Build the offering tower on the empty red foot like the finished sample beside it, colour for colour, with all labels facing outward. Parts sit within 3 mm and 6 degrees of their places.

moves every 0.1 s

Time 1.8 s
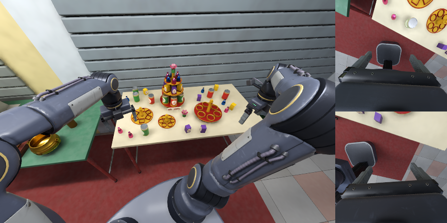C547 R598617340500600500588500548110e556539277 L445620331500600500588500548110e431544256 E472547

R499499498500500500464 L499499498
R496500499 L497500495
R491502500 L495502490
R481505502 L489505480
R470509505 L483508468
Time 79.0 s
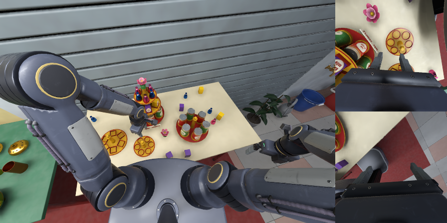C556 R608651280500600500595500469110e572536240 L459668318500600500472500404048e442540285 E500556

L447503498500482500500
L447503497500482501500e480500493
L446503497500481501500e481501494
L446503497500481500500e480502495
L445503497500481500500
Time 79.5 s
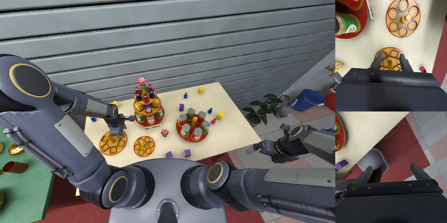C556 R609651280500600500595500469110e572536240 L430670316501600500507500400048e429541282 E500556

L447503496500482501500
L449503496500483501500
L454502496500484500500
L465501497500488500500
L477501499500492501500
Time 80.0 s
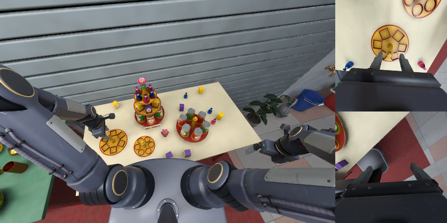C556 R609651280500600500595500469110e572536240 L407671315500600500534500406048e420543280 E500556

L488500499500496501500
L496500499
hold
hold
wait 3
L501500500
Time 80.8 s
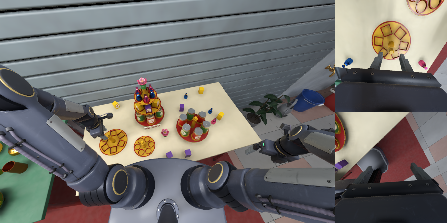C556 R609651280500600500595500469110e572536240 L405671315500600500536500407048e419544280 E500556

hold
hold
hold
L500506499
L500513499
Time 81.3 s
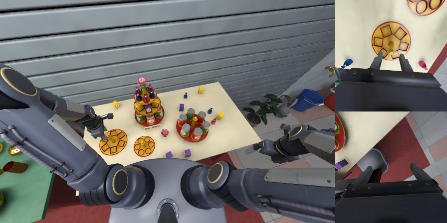C556 R609651280500600500595500469110e572536240 L405673315500600500536500407048e419544281 E500556

L500521499
L500526499
L500529499
L500528500
L500522500
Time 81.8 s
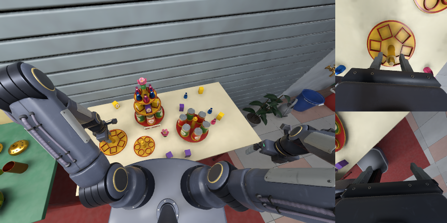C556 R609651280500600500595500469110e572536240 L405686315500600500536500407048e415553293 E500556

L500516499
L500508499
L500502499
hold
L500499498500500499471
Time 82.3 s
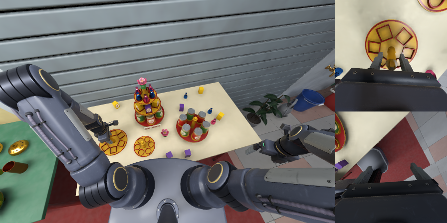C556 R609651280500600500595500469110e572536240 L405691315500600500536500407048e413556297 E500556

hold
hold
hold
hold
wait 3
L500494500500500501504
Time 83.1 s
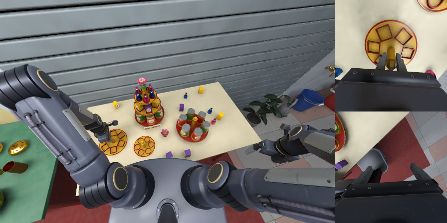C556 R609651280500600500595500469110e572536240 L405691315501600500536500407026e413556296 E500556

L500486499
L500475499
L500468499
L500472499
L500481499e508489486
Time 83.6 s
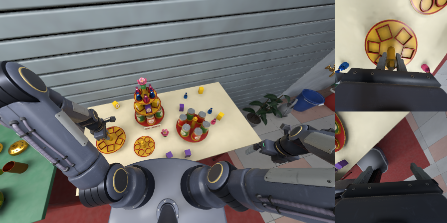C556 R609651280500600500595500469110e572536240 L405679315500600500536500407026e417548287 E500556

L500491499
hold
hold
L501494500
L505487500501500500500
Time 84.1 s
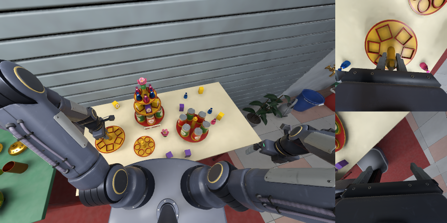C556 R609651280500600500595500469110e572536240 L406676315500600500536500407026e419546285 E500556

L515479501
L527475501
L539474503500501500500
L547476503
L551478503
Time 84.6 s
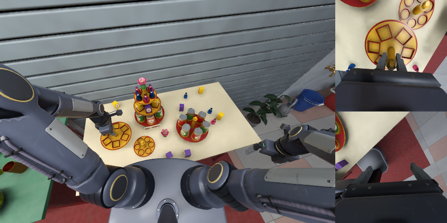C556 R609651280500600500595500469110e572536240 L422664316499600500535501406026e426539275 E500556

L551481502500501499500
L551484502
L552485501500501500500
L552486499500501500500
L552486499500501499500
